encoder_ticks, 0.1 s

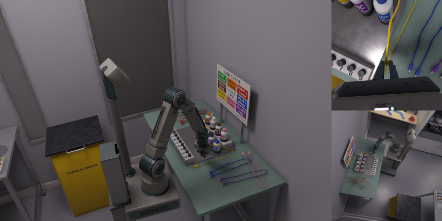R joints -32 28 -10 131 50 17 -57, 426 196 84, 11 21 -97, 56 -82 -11, 13. Torso joints 582. Base. Camera -50 -1080 1295, 16 83 -53, 97 -24 -9
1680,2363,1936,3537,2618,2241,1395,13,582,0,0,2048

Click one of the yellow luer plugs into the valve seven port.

1726,2326,2095,3577,2742,2087,1347,0,582,0,0,2048
